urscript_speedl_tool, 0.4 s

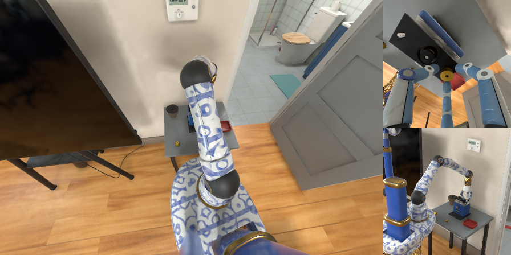R 96 634 615, 0 100 0, 92 0 38, 38, tips 0 -27 146, 24 14 146, -24 13 146. Base. Camera 1477, 0 83 56, 100 0 0

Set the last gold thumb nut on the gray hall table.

speedl(in_tool([0.000, 0.002, 0.002, -0.01, -0.01, 2.08]), a=5)
rq_move(186)
set_thumb([0.000, 0.000, 0.000])
set_index([0.000, 0.000, 0.000])
set_middle([0.000, 0.000, 0.000])
set_base([0.000, 0.000, 0.000])
